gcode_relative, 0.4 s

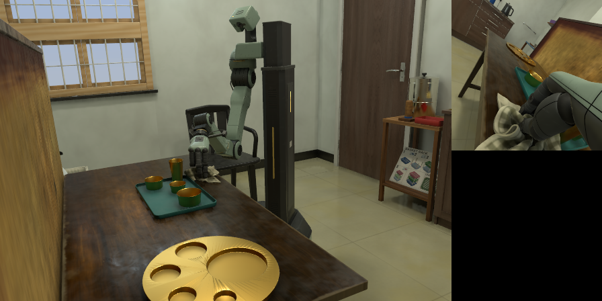R 21 654 745, -10 31 -95, -29 90 32, 0, tips 19 45 149, 30 60 150, 8 61 149, -14 52 68. Base. Camera -608 1824 1185, 40 -88 -25, -92 -40 -5

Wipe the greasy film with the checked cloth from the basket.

G91 G1 X57.8 Y-52.8 Z-0.1
